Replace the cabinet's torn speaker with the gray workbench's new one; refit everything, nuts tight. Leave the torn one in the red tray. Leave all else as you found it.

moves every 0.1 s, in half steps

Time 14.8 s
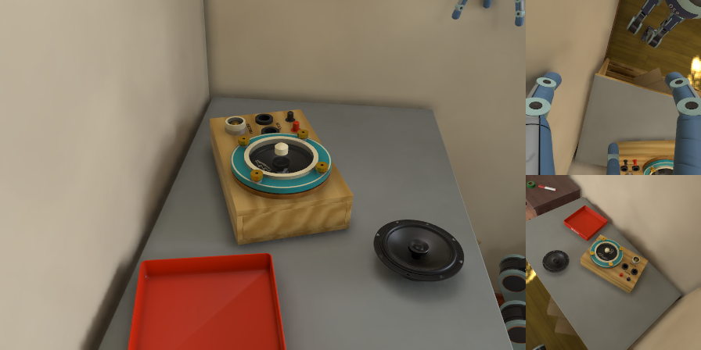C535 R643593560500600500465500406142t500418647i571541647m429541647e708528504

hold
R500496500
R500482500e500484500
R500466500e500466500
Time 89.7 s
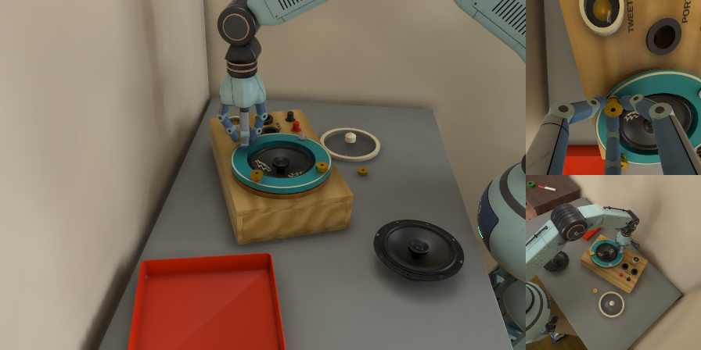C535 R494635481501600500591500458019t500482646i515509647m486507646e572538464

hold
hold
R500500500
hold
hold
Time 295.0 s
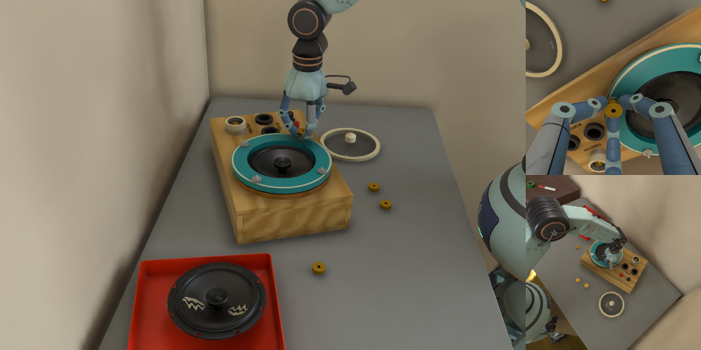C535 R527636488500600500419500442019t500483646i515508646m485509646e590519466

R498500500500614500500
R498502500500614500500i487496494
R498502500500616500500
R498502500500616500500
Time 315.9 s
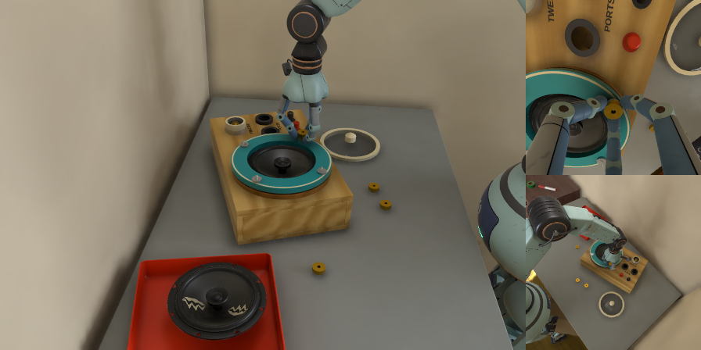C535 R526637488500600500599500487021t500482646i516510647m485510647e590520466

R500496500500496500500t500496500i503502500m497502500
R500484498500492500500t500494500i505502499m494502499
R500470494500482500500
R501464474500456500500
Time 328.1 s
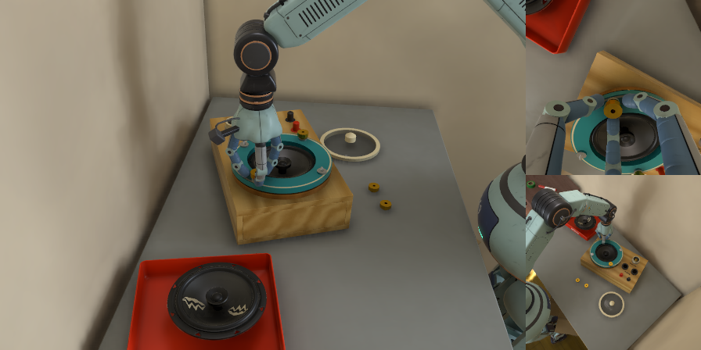C535 R501636449500600500472500596030t500477646i520511647m480511646e576530449

R500500500500384500500m499501500
R500500500500380500500
R500500500500382500500
R500500500500384500500
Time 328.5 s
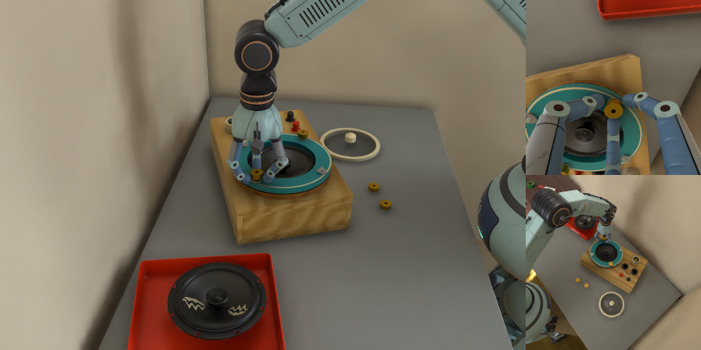C535 R501636449500600500408500538031t500477646i520511647m479512646e576530449

R500500500500380500500
R500500500500384500500
R500500500500382498500
R500502500500384498500
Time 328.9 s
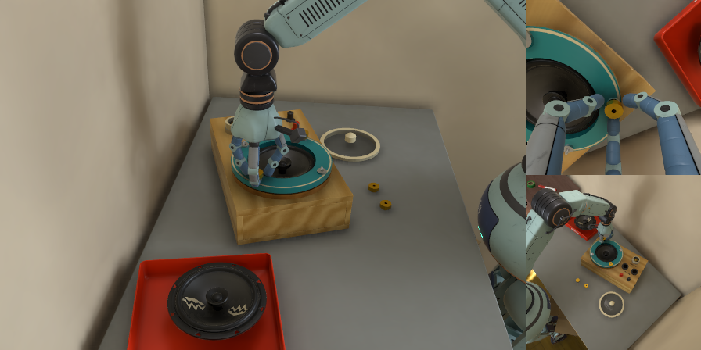C535 R501636449500600500413500452031t500477646i520511647m479512646e576530449

R498502500500384500500
R500500500500384500500
R500500500500384500500
R500500500500384500500
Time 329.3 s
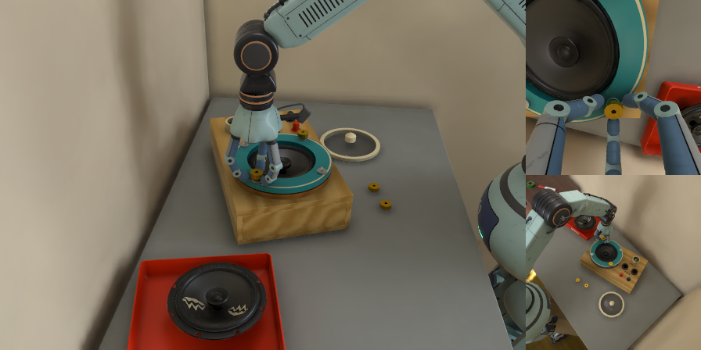C535 R501636449500600500483500401031t500477646i520511647m479512646e576530449

R500500500500382500500
R500500500500382500500
R500500500500382500500
R500500500500382500500
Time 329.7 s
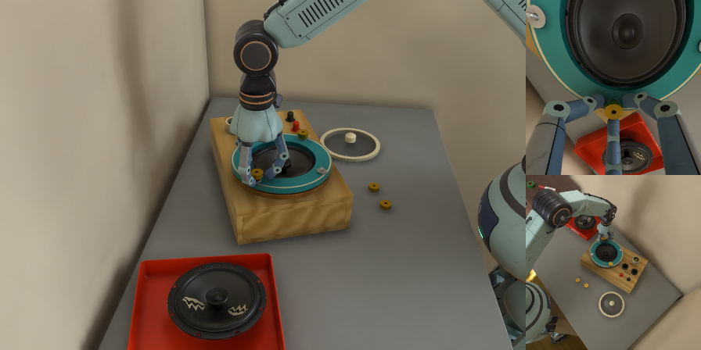C535 R501636449500600500566500425031t500477646i520511647m479512646e576530449

R500500500500384500500
R500500500500392500500
R500500500500432500500
R500500500500476500500
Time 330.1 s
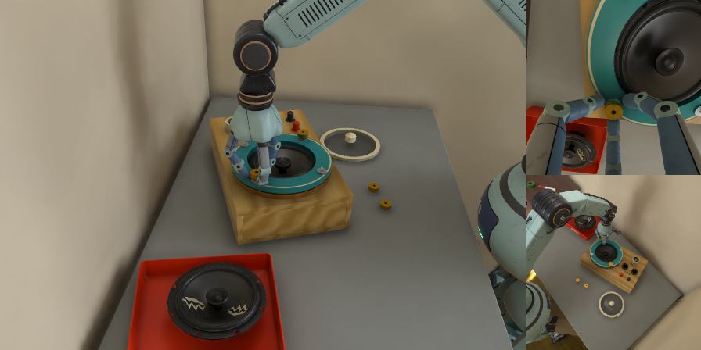C535 R501636449500600500598500479031t500477646i520511647m479512646e576530449

hold
hold
Rt500504500i496498500m504498500
R500500500500502500500
R500500500500508500500t500504500i496498500
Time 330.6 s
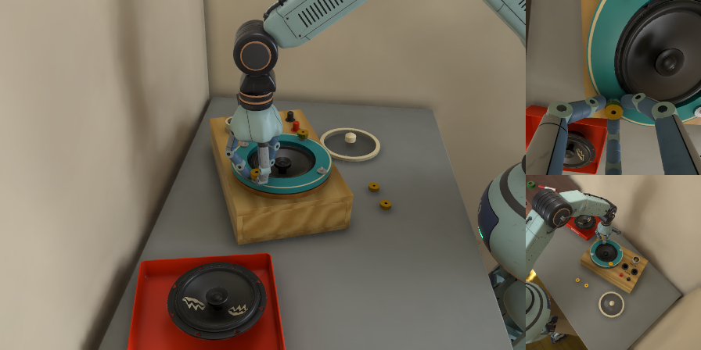C535 R501636449500600500597500477024t500481646i517510647m482510646e576530449

R500500500500518500500t500504500i496497500m504498500
R500500500500556500500t500504500i495497500m504498500
R500500500500596500500t500499500i498499499m500499500
R500502500500614500500t500502499i494498497m504497498
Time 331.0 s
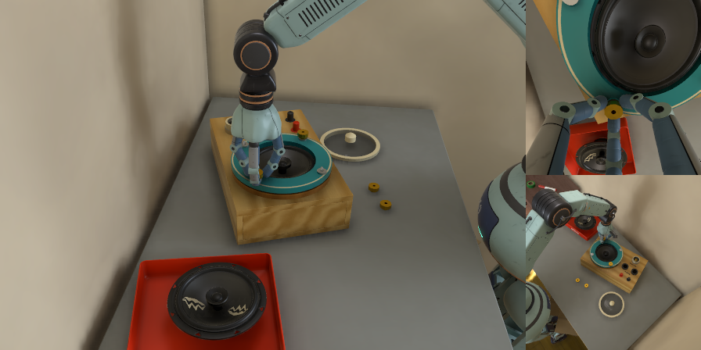C535 R501636449500600500574500432022t500482647i516509647m483510647e576530449

R500502498500618500500t500506497i490495494m508494495
R500500498500618500500t500508496i488494494m510493494
R498500500500618500500
R498500500500616500500i489496495
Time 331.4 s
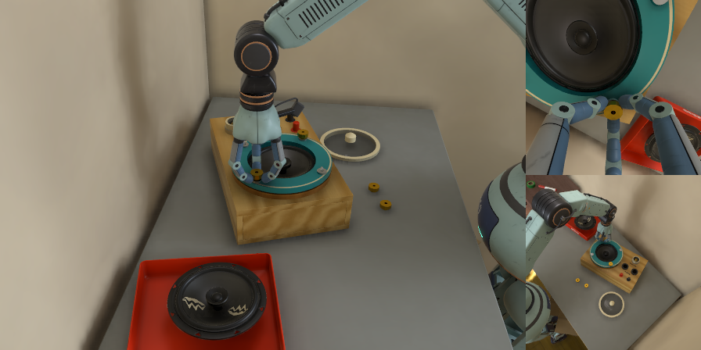C535 R502637449500600500493500400019t500483646i516508646m485509646e576530449

R498500500500616500500
R498500500500618500500i488496495m509494496
R498500500500618500500
R498500500500616500500
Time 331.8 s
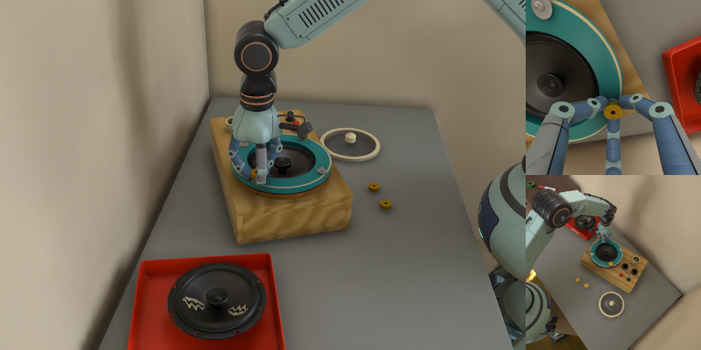C535 R502637449500600500418500443019t500483646i515508646m485509646e576530449

R498500502500616500500
R500500502500616500500
R500500502500618500500
R500500502500618500500
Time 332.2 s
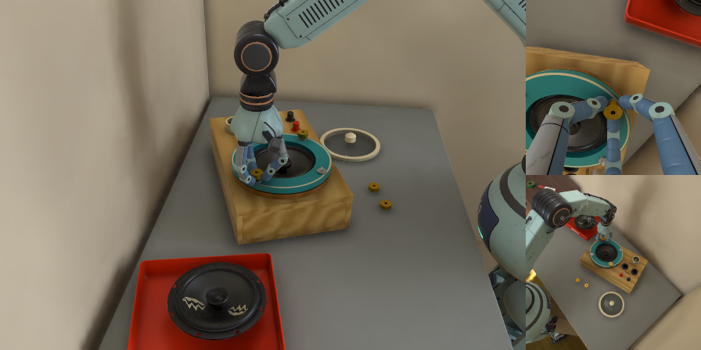C535 R501637449500600500404500528019t500483646i515508646m485509646e576530449

R500500502500618500500
R500500502500616500500
R500500502500616500500
R500500502500616500500
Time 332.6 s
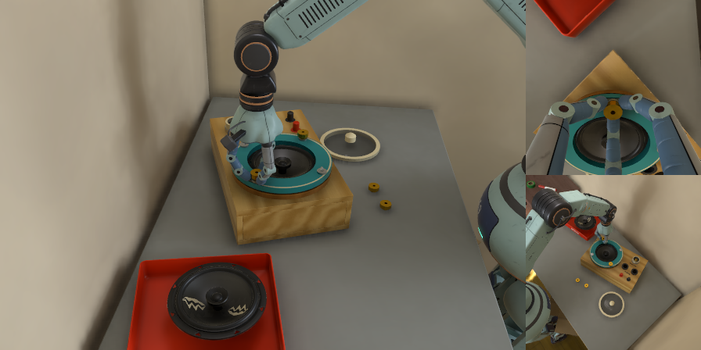C535 R501637449500600500461500592019t500483646i515508646m484509646e576530449

R500500502500616500500
R502500500500618500500
R502500500500616500500
R502500500500618500500
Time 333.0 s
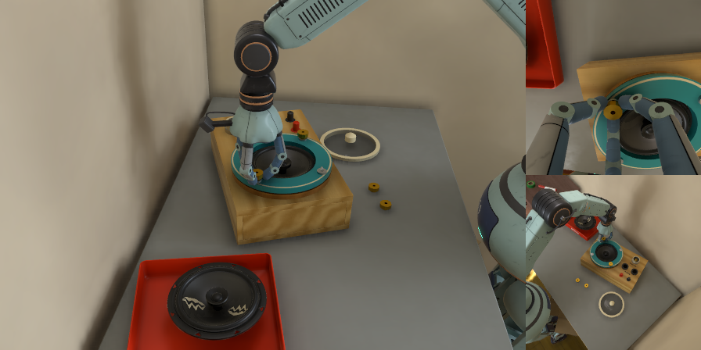C535 R501637449500600500547500588019t500483646i515508646m484509646e576530449

R502500500500616500500
R500500500500618500500
R500500500500610500500
R500500500500568500500
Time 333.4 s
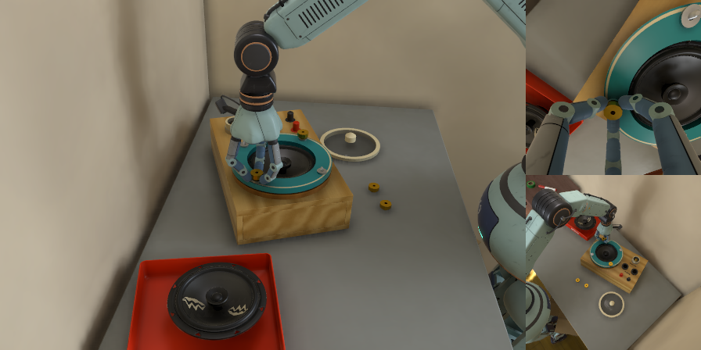C535 R501637449500600500597500526019t500483646i515508646m484509646e576530449

R500500498500524500500
Rt500506498i491497496m508495496
Rt500505499i493498497m506496497
Rt500504498i494498497m505497497
R500500500500496500500t500501499i498499499m502499499
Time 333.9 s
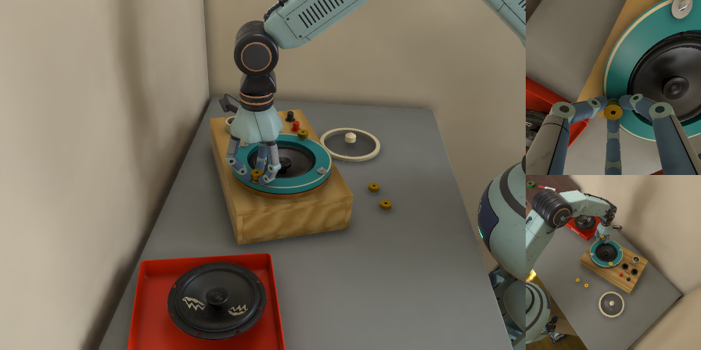C535 R501637449500600500598500521020t500483646i516508647m484509646e576530449

R500500500500484500500t500499500i501500500m499500500
R500500500500444500500t500497500i502501500m497501500
R500500500500404500500t500496500i503502500m497502500
R500500500500386500500
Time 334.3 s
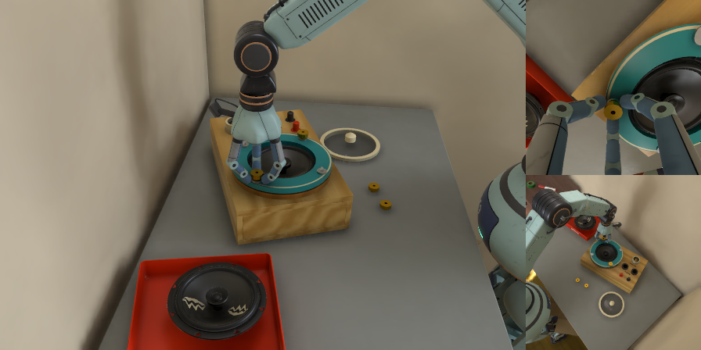C535 R501637449500600500582500558025t500479646i517509647m482510646e576530449

R500500500500382500500t500499500i503502500
R500500500500382500500t500499500
R500500500500382500500
R500500500500382500500m499501500
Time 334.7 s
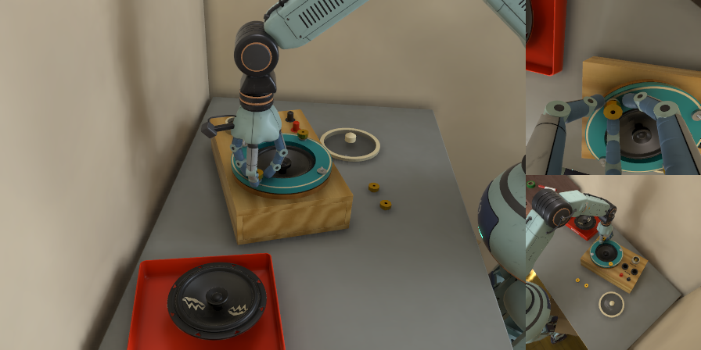C535 R501637449500600500506500600029t500478646i520511647m480511646e576530449

R500500500500382500500t500499500
R500500500500384500500
R500500500500382500500
R500500500500380500500
